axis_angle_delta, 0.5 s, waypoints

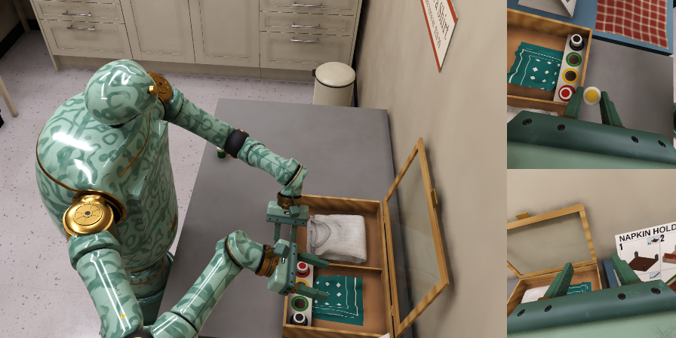R 577 -246 322, 93 -1 -36, -1 -100 1, 69. L 481 -45 150, -3 -53 -85, -100 4 1, 31. Base. Camera 501 -816 1261, -9 69 -72, 99 12 -1

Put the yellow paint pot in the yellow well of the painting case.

right position: 0.0 0.0 0.0; rotation: 0.10 -0.37 0.92 0.1
left position: 5.5 -5.2 -2.9; rotation: -0.01 0.00 1.00 6.5; gripper: 2.7
base: 0.0 0.0 0.0
